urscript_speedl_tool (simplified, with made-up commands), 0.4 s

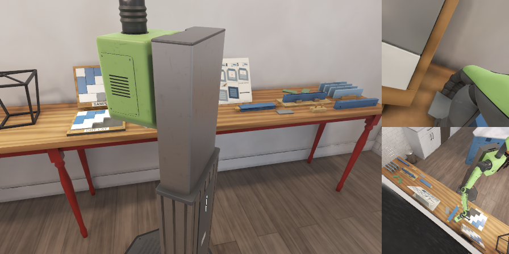R -337 613 1328, 1 100 1, 19 -1 98, 45, tips 15 17 124, 24 77 125, 6 78 125, -10 40 61. Base. Camera 628, 1 51 86, 100 -2 0

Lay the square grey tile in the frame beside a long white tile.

speedl(in_tool([-0.049, 0.025, -0.077, -0.24, 0.26, 0.25]), a=5)
rq_move(174)
set_thumb([0.000, 0.000, 0.000])
set_index([0.000, 0.000, 0.000])
set_middle([0.001, -0.004, 0.000])
set_ring([0.000, 0.001, -0.005])
set_base([0.000, 0.000, 0.000])
